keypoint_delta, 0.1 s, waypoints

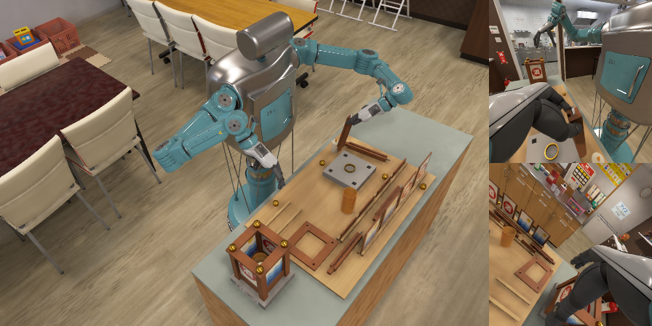R -10 945 826, 1 100 0, 73 -1 -68, 96, tips 15 -12 123, 21 106 124, 4 106 125. L 347 1044 1191, -48 76 43, 70 4 71, 8, tips 15 -31 124, 15 -62 125, 7 -45 63. Base. Camera 2101, -7 73 68, 100 10 0

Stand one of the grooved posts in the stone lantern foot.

R500500499499500502499501502 L503514501496499496507500507t502477492i504521491m500500500 B500500500
